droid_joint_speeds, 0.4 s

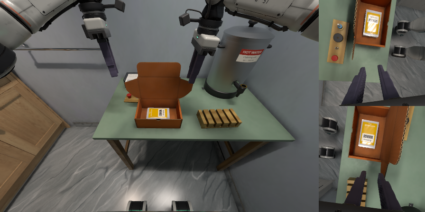R joints 112 22 -99 63 -67 95 -48, 560 -137 239, -1 9 -100, 100 -1 -1, 30. L joints 105 19 -81 46 -78 116 -42, 551 184 271, -17 -9 -98, -95 -26 19, 30. Torso joints 296. Base. Head 0 46. Camera 151 0 486, 70 0 -72, 0 -100 0

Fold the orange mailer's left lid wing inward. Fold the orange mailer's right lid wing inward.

[-0.07, -0.54, -0.12, -0.84, -0.16, 0.19, -0.34, 0.77, 0.01, -0.45, -0.30, -0.37, -0.21, -0.31, -0.68, 0.76, 0.001, 0.000, 0.000, 0.000, 0.00, 0.00]
